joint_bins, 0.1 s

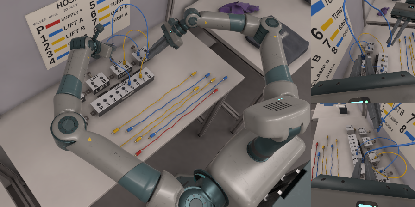R joints 90 51 -89 97 -69 50 -30, 695 -162 1033, 25 67 -70, 93 -37 -1, 13. L joints 96 23 -93 69 -63 50 -30, 804 -18 1081, 25 -67 -70, -93 -37 2, 13. Torso joints 700. Base. Camera 91 460 2038, 33 -39 -86, -66 -74 9

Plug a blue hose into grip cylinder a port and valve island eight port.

125 128 126 127 128 125 125 0 123 127 126 126 129 122 123 0 125 128 128 128
